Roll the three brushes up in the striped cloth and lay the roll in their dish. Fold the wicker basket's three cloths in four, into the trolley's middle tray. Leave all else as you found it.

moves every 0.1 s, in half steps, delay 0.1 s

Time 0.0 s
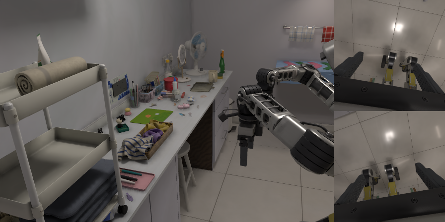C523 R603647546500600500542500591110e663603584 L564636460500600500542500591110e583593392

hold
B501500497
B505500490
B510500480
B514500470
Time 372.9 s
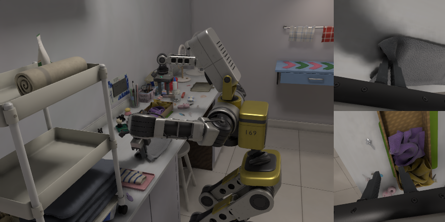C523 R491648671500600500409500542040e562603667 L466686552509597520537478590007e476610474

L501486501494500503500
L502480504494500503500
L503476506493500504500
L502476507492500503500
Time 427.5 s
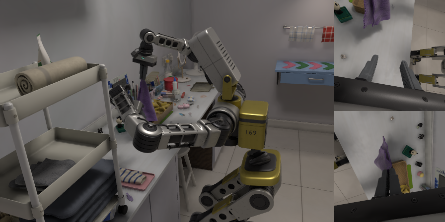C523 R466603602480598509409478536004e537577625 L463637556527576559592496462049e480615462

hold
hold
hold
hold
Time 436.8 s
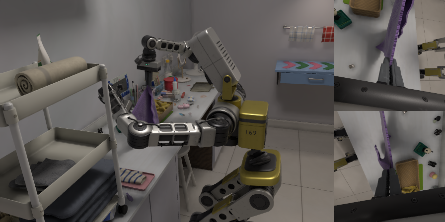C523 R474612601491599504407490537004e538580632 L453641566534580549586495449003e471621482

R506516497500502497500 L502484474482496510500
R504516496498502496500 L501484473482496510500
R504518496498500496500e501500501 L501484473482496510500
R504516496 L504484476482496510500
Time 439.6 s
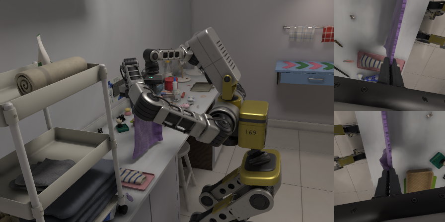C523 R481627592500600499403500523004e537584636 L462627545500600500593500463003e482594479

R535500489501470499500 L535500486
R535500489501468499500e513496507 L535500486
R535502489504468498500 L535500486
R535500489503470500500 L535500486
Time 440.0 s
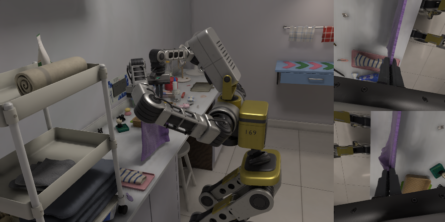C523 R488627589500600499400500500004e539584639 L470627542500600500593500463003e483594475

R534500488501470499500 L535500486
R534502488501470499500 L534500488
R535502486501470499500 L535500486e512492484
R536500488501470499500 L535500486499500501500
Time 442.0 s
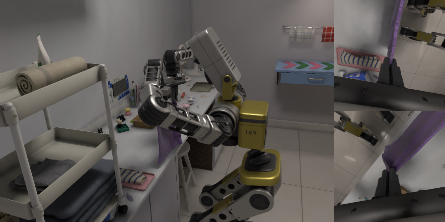C523 R505628582501600500415501448004e542584643 L487628536501600500593499463003e487593467

R490512504497500494500 L489514506497500494500
R487514505497500494500 L487514505497500494500
R486516506497500494500 L486516506498500493500
R485518507498500493500 L483518506498500493500
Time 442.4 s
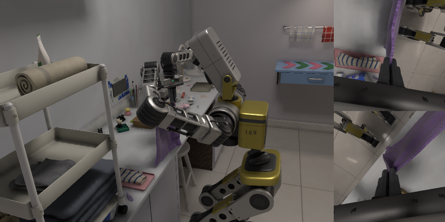C523 R503630583505600498415503448004e540587643 L485630537505600498593495462003e486594468

R479520508497500492500 L479520508497498494500
R475522509497500492500 L476522510496498493500
R469526512497500492500 L471526513496500490500
R464530515496500490500e480520495 L464528515497500489500
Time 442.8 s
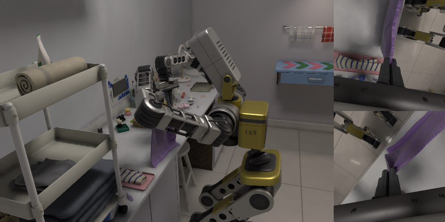C523 R499635585511599496415507448004e537591643 L481635539510599496592489463003e483597471

R462530516496500490500 L461530515496500490500
R462530516496500490500 L461530515496500490500e485510527
R462530516497500492500 L462530516497500492500
R462530516498500493500 L464530515497500492500
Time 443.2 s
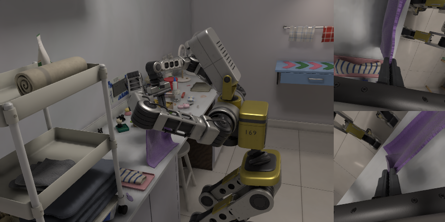C523 R491641588519598493416512448004e532596642 L472641542519598493591480463003e479600477

R464528512497500494500 L464528515497500494500
R465528514497500494500 L464528515497500494500
R465528516498500493500 L465528514497500494500
R465528514498500493500 L465528514497500494500
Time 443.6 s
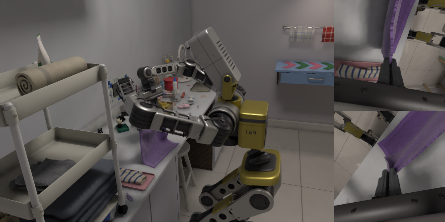C523 R482648591524597491416516447004e527601640 L464648545524597490590474464003e476604483

R465526514498500496500 L465526514498500496500
R465526514 L465526514500500497500
R465526514e484514479 L466526515e492510528
R465526514500500500500e484514479 L466526515e495508531
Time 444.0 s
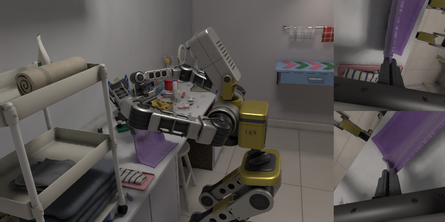C523 R475654594528596489417518447004e522607636 L456654548528596489589470464003e473608490

R465524514e484518479 L466524515
R466526515e483518478 L465526514
R466526515 L465526514
R466524512 L468524513
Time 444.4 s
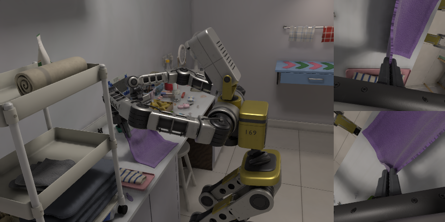C523 R467660597528595489417518447004e518610631 L449660551528596489589470464003e472610496

R473520511 L473518511
R480514509 L482514507
R489506503 L490506504
R496502502 L496502502
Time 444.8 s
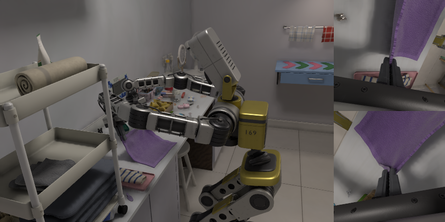C523 R461664600528595489417518447004e515615626 L443664554528596489589470464003e471613502

hold
hold
hold
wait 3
R497500500499494501500 L496500502
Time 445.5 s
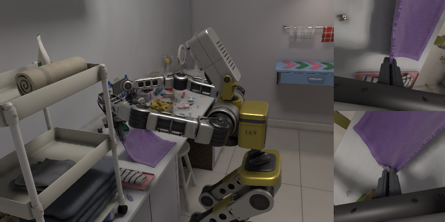C523 R460664600528596489417518447004e515615625 L442664554527596489589471464003e471614503

R494500503499488504500 L490502502500500503500
R490502504497482509500 L486502503500500506500
R487502507497478511500 L483502503502500507500
R487502507497476511500 L483502503502500507500
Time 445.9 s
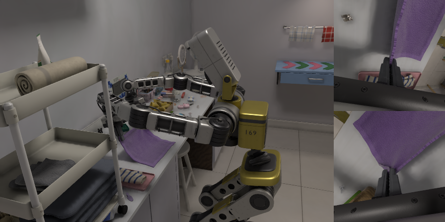C523 R459664601524597491423514438004e515615625 L440664555525596490589473464003e471614504

R486502506497474511500 L482502505502500507500
R485502507499474513500 L482502505502500507500
R486502506497476511500 L482502505502500507500
R489500506497480509500e504492504 L486502503502500507500
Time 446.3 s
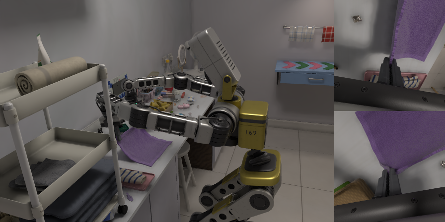C523 R456665602517598493435506424004e515615627 L436665556519598491591479464003e472614505

R493502504499486507500 L492502503
R496500502500494503495 L496500502
hold
R500500500500500500500
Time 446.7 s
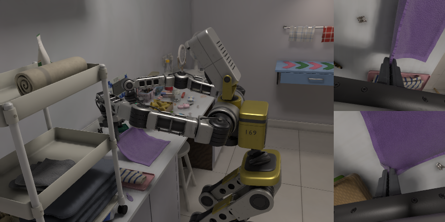C523 R454665603514599493442503419002e516614627 L434665556517598492591481464003e472614506

hold
hold
hold
R507496496500496503500 L504496496503500503500
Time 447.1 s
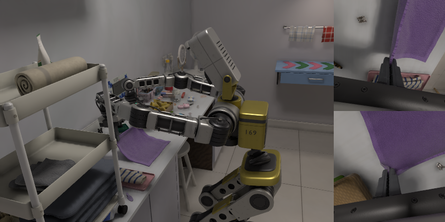C523 R454665603514599493442503419002e516614627 L434665556517598492591481464003e472614506

R514492491502492504500 L510494493503500506500
R521488490502490507500 L517492488503502506500
R527490487502488507500 L521492487504502507500e503482456
R529490487502488507500 L522490485506500508500
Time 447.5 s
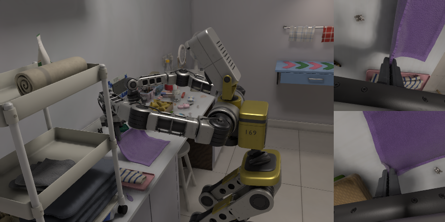C523 R458663601510599495446501416002e518612631 L437664554513599494592485462003e471613500

R529490484503488508500 L525492485504500510500
R528494485503488508500 L525496485504502510500
R529496487503488508500 L524498484506502511500
R531500485504488510500 L525500482506502511500
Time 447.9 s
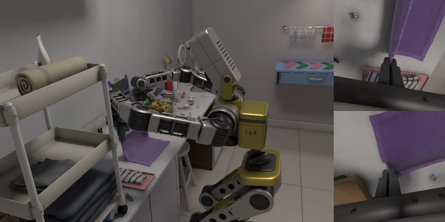C523 R464662598504600498454500411002e522608637 L442663551505600497592494461003e473609490

R531502482506488511500e519482518 L528502482506504514500
R531504482506488511500e519482515 L528504482507504515500
R532506484506488511500e516488515 L528506482507502515500
R531508485506486511500e514490514 L528508482507502515500
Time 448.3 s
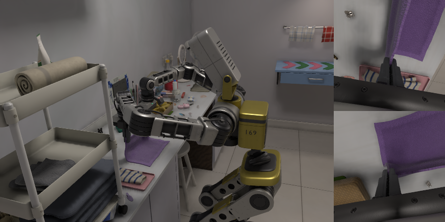C523 R471662594495600503463500407002e526605641 L448663547494600503591506459003e475609479

R531508485506486511500 L527508484507502515500
R529510487506488511500 L527510484506502514500
R527512487507488510500 L525512485506502514500
R527516487507486510500 L524516487507500515500
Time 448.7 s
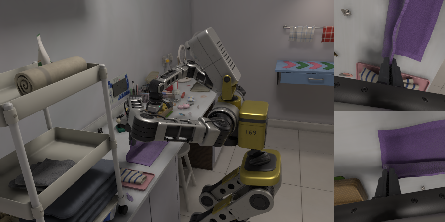C523 R478664591485599506472502404002e529603644 L454665543483598508589519459003e478609469

R525520485507486510500 L522520485507500515500
R525522488506488508500 L521522487506500514500e513504471
R524526490507488507500 L521524487506500514500
R521526490507488507500 L520524488506500511500
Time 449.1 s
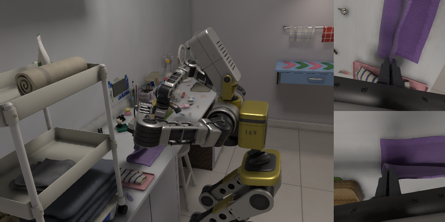C523 R483669588478597510481506402002e530603645 L459670540472595513586531460003e481611462

R520526488507490507500 L518526490504500510500
R517526491506492508500e496496493 L514524491504500510500
R517524494504494507500 L514522491504500510500
R514522494504494504500 L513522493503500508500
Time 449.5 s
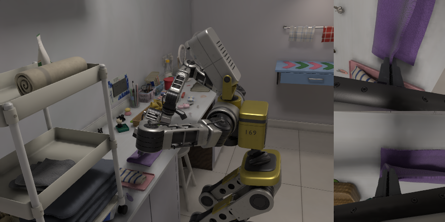C523 R488675586471595513487510401002e529603644 L463675538464592517583539461003e483614458

R514524494504494504500 L511522494503500508500
R513526495504496504500 L511522494504500507500
R511524494504496504500 L511522494503500506500
R507520496503498503500 L507518496502500504500
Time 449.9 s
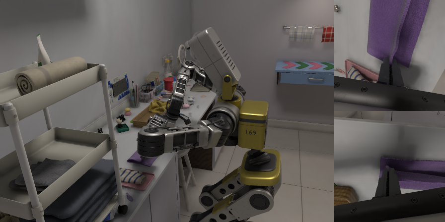C523 R491680585467593515490512401002e527604642 L466680537459589519581545463003e484617456

R504514498 L504514498
R503508500
hold
R500500500
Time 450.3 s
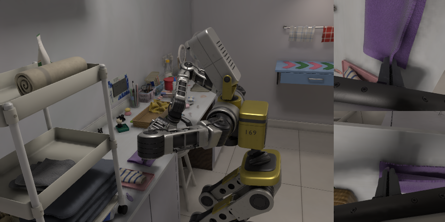C523 R491683584466593515491513401002e526605641 L466683537458589519581546463003e483618456

R500500500501500501500
L500500500
L500500500501500501500
hold
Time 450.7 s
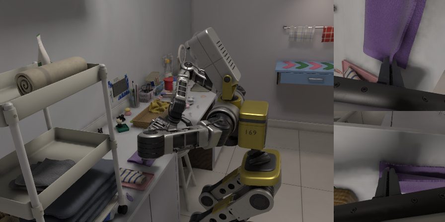C523 R491683584466593516490513401002e526605641 L466682537458589519580546463003e483618456

hold
R503500503 L501500499
R507502504499500499500 L501502499499500499510
R509502505 L500502500497500500505
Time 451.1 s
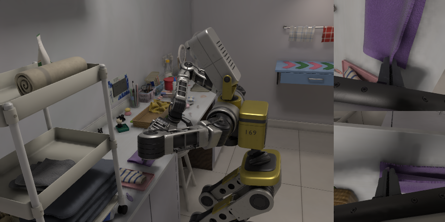C523 R492683585466593516491513401002e526605641 L467683536458589520580546463008e484619455

R507502504500500500517 L500500500499500501508
R504502504 L499498501
R504500504500500500519 L496496502501500499511
R503498506 L496494502500500497500
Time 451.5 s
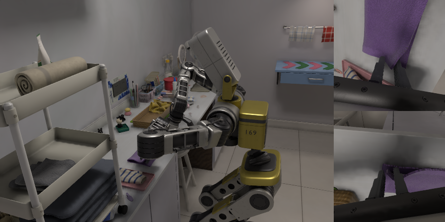C523 R493683586466593515490513401032e527605642 L466682537458589519580546463031e483618456

R503494506499500499505 L499494501498500496500
R506488506498502496500 L504492498496500493500
R509482505496504493500 L513488493494500489503
R507472504493506490500 L520482491493500485500
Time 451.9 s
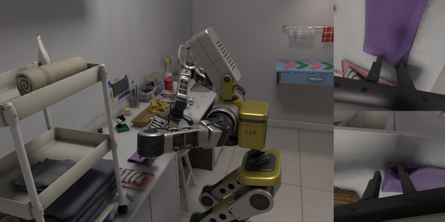C523 R495681587468594515490512401037e528605644 L467681536462591517582542462034e483617456

R506464506490510488500 L520474491491498480503
R503460511488516483500 L511466494490496476500
R499456518487518482503 L503458500489494473504e496470518
R494454527488520483500 L493454507489488473500e492466528
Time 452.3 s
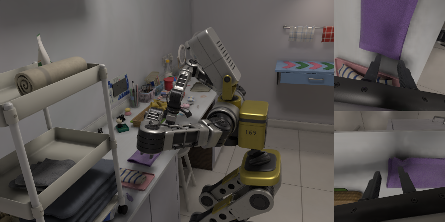C523 R496673589480598509481505402038e532603648 L470674535477597510589525461041e484614457

R489454534490520485500 L490454513492482476503
R489464534491518486500e523494516 L488464519494478480500
R491474530493514490500 L489476520497478486500
R493486519497508494500 L493488513498486493500
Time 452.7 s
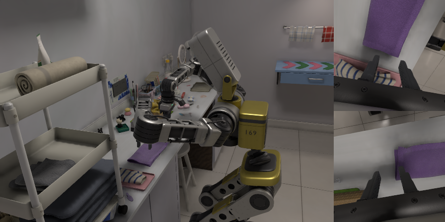C523 R494664596492600503468501405040e538602653 L468665538493600503596508473044e481608464

hold
R500500500
hold
R500500503501502501500 L499500501
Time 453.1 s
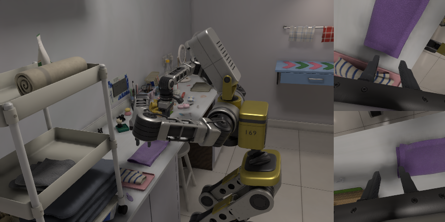C523 R493663597493600503466500406040e539602654 L467664539495600502597506477044e480607466

R499496516500508500500 L500500506500494500500
R499492535499516499500 L502502510500486500504
R498486557497524497500 L502504516500480500500
R499482571497530497500 L503504520501474499500
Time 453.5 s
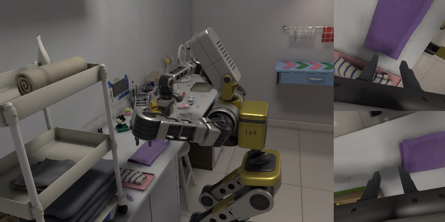C523 R493662603494600503458500409040e541602656 L467665541494600502599506484048e480607467

R498482578497534497500e543498527 L505504521500470497500
R498480578498534496500 L505504521500470497504
R498480578497534497500 L503504520501470499500
R498482578497536497500 L502504521501470499500
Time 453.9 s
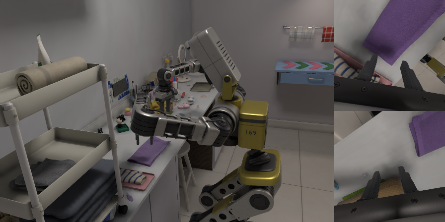C523 R492657620497600502436499423040e550603662 L468666545496600501600504506052e478605472

R498484578499536499500 L503504523500472497500
R496486576497534500500 L503506523500472497504e496488527
R495488578499534501500 L503504523500470500500
R493490577500534503500e526502511 L505502521500470500500
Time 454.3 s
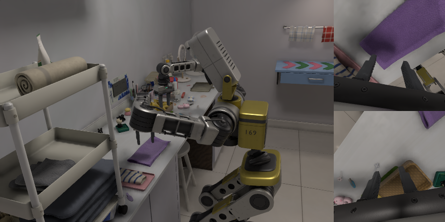C523 R491654637498600499418498443040e557605666 L469667550497600500596503529056e477604478

R493492577500534506500e524502509 L503504520501472499500
R493494577500534506500e520506508 L502506521501472499504
R493494577500534506500e516506507 L503506523500470497500
R493492577500534506500 L505508521500470497500
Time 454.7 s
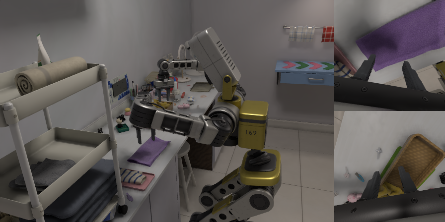C523 R490652654495600500406495467040e563606669 L470668555498600500587502550060e476603483

R492492575500534506500 L505510521501472499500
R493494577502534504500 L505512521501472499503
R493494577502534504500 L502512521501470499500
R493494577500534506500 L502516521500470500500
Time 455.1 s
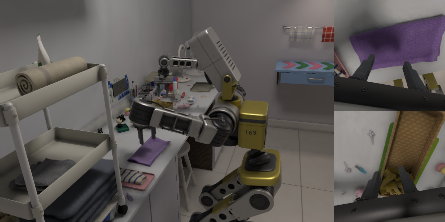C523 R488651671491600502401491492040e564608670 L470670560499600500573501568063e475603488

R493492577500534506500e491496497 L503524520500470500500
R493492577500534506500e489494495 L503530520501472499500
R492492575500534506500 L503538520501472499500
R493494574500532506500 L503544520500472500500
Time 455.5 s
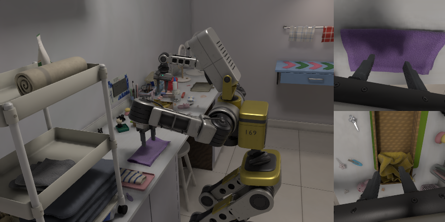C523 R487649688488599504403487519040e563607669 L471676564500600500556500583063e474604493

R494494561502526504500 L502538516500476500500e496508524
R495496543500520503500 L502526510500484500500
R498498523 L502514504500492500500
R499500507
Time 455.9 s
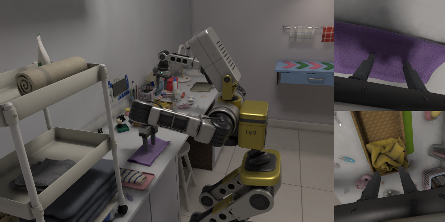C523 R486648700486599506408485536040e558608668 L472683567500600500542500591063e473606498

hold
hold
L500504500
L500510500
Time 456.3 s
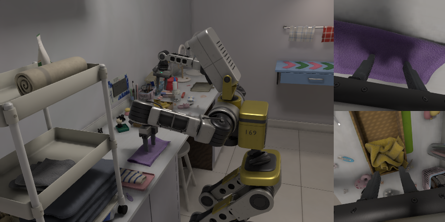C523 R485648701486599506408485536040e557608667 L472683567500600500542500591063e473606498

L500514500
L500512500
L500508500501500499500
hold
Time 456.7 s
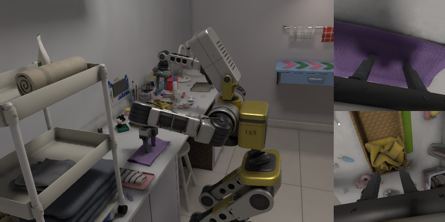C523 R485648701486599506408485536040e557608667 L472686567500600500542500591063e473608499

hold
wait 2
L500502500499500501500
hold
L501504501500500500497
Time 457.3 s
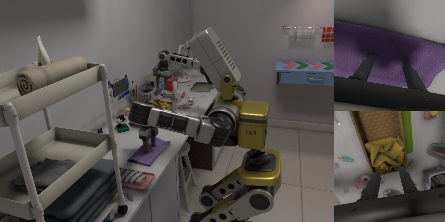C523 R486648701486599506408485536040e557608667 L472686567500600500542500591063e473608499

hold
L500502500
hold
L500502500500500500495
L500504500
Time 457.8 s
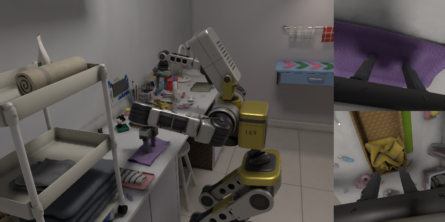C523 R486648701486599506408485536040e557608667 L472686567500600500542500591060e473608499

L500504500500500500495
hold
L501502499499500499495
hold
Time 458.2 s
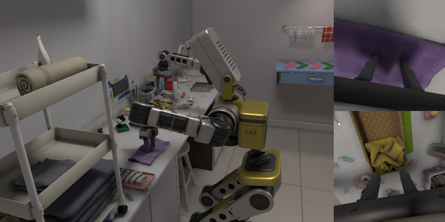C523 R486648700486599506408485536040e557608667 L472686567500600500542500591050e473608499

L500504500500500500495
hold
hold
hold
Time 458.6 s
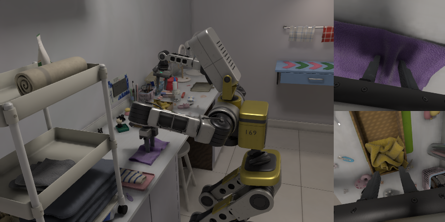C523 R486648700486599506408485536040e557608667 L472686567500600500542500591040e473608499

L500504500500500500494
hold
L500504500500500500495
R500500500500502500500
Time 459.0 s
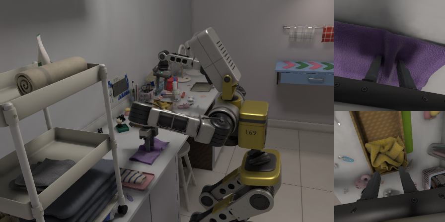C523 R486648700486599506408485536040e557608667 L472686567500600500542500591030e473608499

hold
hold
L500502500499500499495
hold
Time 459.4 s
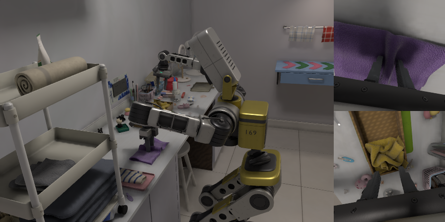C523 R486648700486599506408485537040e557608667 L472686567500600500542500591025e473608499

L500504500
hold
L501504499500500500495
hold
hold
